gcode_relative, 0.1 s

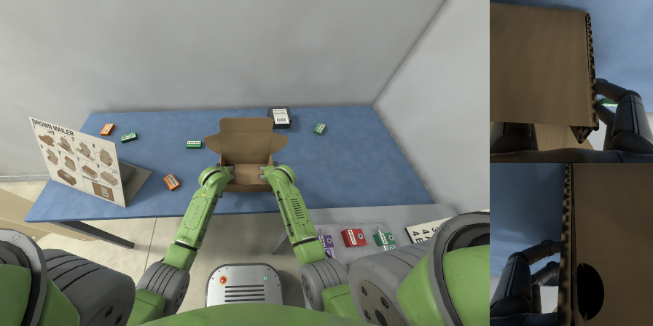R 557 -141 22, 61 -1 -79, 1 100 0, 5, tips 19 -8 127, 18 14 127, -18 13 128, -18 -8 130. L 550 89 35, 61 -1 -79, -2 100 -3, 12, tips 18 14 126, 18 -14 127, -18 -12 126, -18 13 127. Base. Head -2 56. Camera 101 -3 773, 56 -2 -83, -3 -100 0

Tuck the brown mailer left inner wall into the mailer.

T1 G91 G1 X0.0 Y0.0 Z0.0 A0.0 B0.0 C0.0 S0.4
T2 G91 G1 X0.0 Y0.0 Z0.0 A0.0 B0.0 C0.0 S0.4
